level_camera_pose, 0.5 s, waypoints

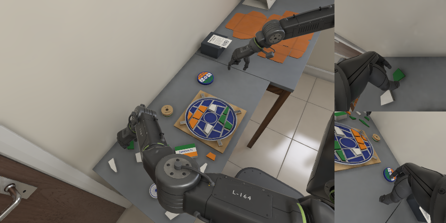R 264 642 646, 0 100 0, -99 0 12, 37, tips 12 5 105, 13 73 105, 5 37 62, -8 34 55, -18 33 50. L -229 713 331, 0 100 0, 98 0 20, 26, tips 13 -13 104, 12 -66 105, 5 -37 62, -8 -34 55, -18 -33 50. Base. Camera 757, -8 83 55, 100 9 0
R566660411500600500401500512037t500500500i500500500m500500500r500500500l500500500 L443678333500600500598500520026t500500500i500500500m500500500r500500500l500500500 B500500500

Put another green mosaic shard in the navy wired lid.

Rr500500499 L441685332501600500596500528026l500500499
